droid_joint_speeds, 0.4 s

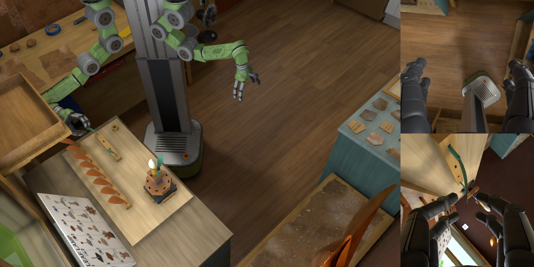R joints 47 -4 59 23 115 -137 -103, 473 -304 139, 36 86 -37, -55 52 66, 28, tips 18 -22 146, 18 22 147, -18 22 146, -18 -22 146. L joints 65 -45 93 68 133 130 -153, 236 534 206, 8 19 -98, 77 -64 -5, 126, tips 18 74 147, 18 -74 147, -18 -74 147, -18 74 147. Torso joints 823. Base. Camera 1525 479 1540, -59 -10 -80, -8 99 -6

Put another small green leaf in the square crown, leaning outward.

[0.00, -0.06, -0.01, 0.04, -0.03, 0.03, -0.04, 0.87, 0.000, 0.013, 0.000, 0.000, -0.018, 0.000, 0.000, -0.014, 0.000, 0.000, 0.014, 0.000, 0.00, 0.00, 0.00, 0.00, 0.00, 0.00, 0.00, 0.00, 0.000, 0.000, 0.000, 0.000, 0.000, 0.000, 0.000, 0.000, 0.000, 0.000, 0.000, 0.000, 0.000, 0.000, 0.000, 0.000]
